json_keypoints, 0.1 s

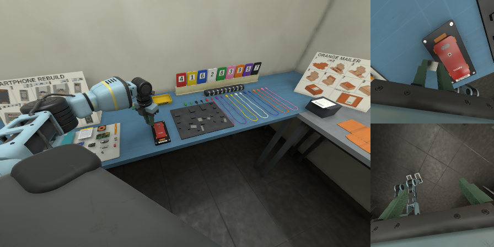R 336 -385 1141, 0 0 -100, 0 -100 0, 110. L 536 465 887, 0 0 -100, 3 -100 0, 22. Base. Head 29 43. Camera 156 39 1380, 64 35 -68, 48 -88 0
{"right": {"points": [335.7, -384.4, 1260.9, 335.7, -319.7, 1140.7, 335.9, -449.7, 1141.0]}, "left": {"points": [536.3, 464.4, 1007.1, 537.0, 444.0, 887.0, 535.9, 485.6, 887.2]}, "base": [0.0, 0.0, 0.000], "head": [0.499, 0.751]}

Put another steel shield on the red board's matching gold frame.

{"right": {"points": [334.6, -383.6, 1261.4, 334.8, -319.0, 1141.2, 334.9, -449.0, 1141.7]}, "left": {"points": [535.5, 465.1, 1007.3, 536.2, 446.5, 887.2, 535.2, 484.2, 887.3]}, "base": [1.7, 24.8, 0.085]}
